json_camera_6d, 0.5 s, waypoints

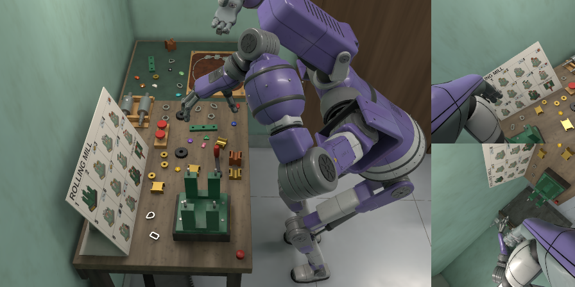R 19 -376 1102, -3 9 -100, -31 95 10, 96, tips 15 -12 123, 21 106 124, 4 106 125, -13 107 122. L -12 -84 1011, 1 67 74, 100 -5 3, 96, tips 15 12 123, 21 -106 124, 4 -106 125, -13 -107 122. Base. Camera 1095, -1 -67 -74
{"right": {"position": [0.019, -0.376, 1.102], "rotation": [-0.952, -0.307, 0.001, -0.305, 0.947, 0.098], "gripper": 0.096, "thumb": [0.015, -0.012, 0.123], "index": [0.021, 0.106, 0.124], "middle": [0.004, 0.106, 0.125], "ring": [-0.013, 0.107, 0.122]}, "left": {"position": [-0.012, -0.084, 1.011], "rotation": [-0.057, -0.742, 0.668, 0.998, -0.046, 0.033], "gripper": 0.096, "thumb": [0.015, 0.012, 0.123], "index": [0.021, -0.106, 0.124], "middle": [0.004, -0.106, 0.125], "ring": [-0.013, -0.107, 0.122]}, "base": [0.000, 0.000, 0.000]}

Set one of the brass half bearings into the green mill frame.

{"right": {"position": [-0.104, -0.403, 1.170], "rotation": [-0.508, 0.531, 0.678, 0.126, 0.825, -0.551], "gripper": 0.096, "thumb": [0.015, -0.012, 0.123], "index": [0.021, 0.106, 0.124], "middle": [0.004, 0.106, 0.125], "ring": [-0.013, 0.107, 0.122]}, "left": {"position": [-0.012, -0.084, 1.011], "rotation": [-0.057, -0.742, 0.669, 0.998, -0.046, 0.033], "gripper": 0.096, "thumb": [0.015, 0.012, 0.123], "index": [0.021, -0.106, 0.124], "middle": [0.004, -0.106, 0.125], "ring": [-0.013, -0.107, 0.122]}, "base": [0.000, 0.000, 0.000]}
